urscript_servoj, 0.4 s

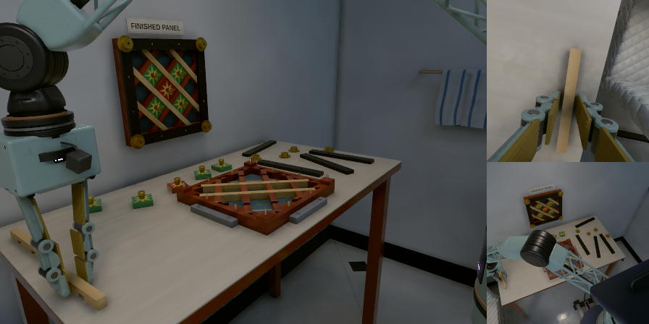R joints -50 52 79 0 50 45, 629 705 30, 0 0 -100, -8 100 0, 27. Torso joints 23. Base. Camera 92 876 359, 64 -71 -29, -75 -66 -3
servoj([-0.8664, 0.9036, 1.3711, 0.0000, 0.8702, 0.7912])
rq_move(215)
set_torso([0.023])
set_base([0.000, 0.000, 0.0000])

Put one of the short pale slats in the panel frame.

rq_move(255)
set_base([0.000, 0.000, 0.0001])
